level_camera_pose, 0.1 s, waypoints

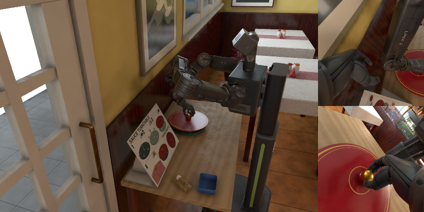R 180 903 1524, -1 100 -1, 100 1 2, 24, tips 12 20 105, 20 58 106, 5 57 105, -9 36 47, -18 35 43. L 68 634 1446, 1 100 0, 51 0 -86, 24, tips 13 -14 104, 13 -65 105, 5 -36 63, -8 -34 55, -17 -33 50. Base. Camera 994, -1 47 88, 100 3 0
R545726631499600499600501502024t500500500i500500500m500500500r500500500l500500500 L517658612501600500551500414024t500500500i500500500m500500500r500500500l500500500 B500500500

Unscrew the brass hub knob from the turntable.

R545726632501600500569499572009t501512497i499492498m500497499 L517659612501600500551500414024m500500501
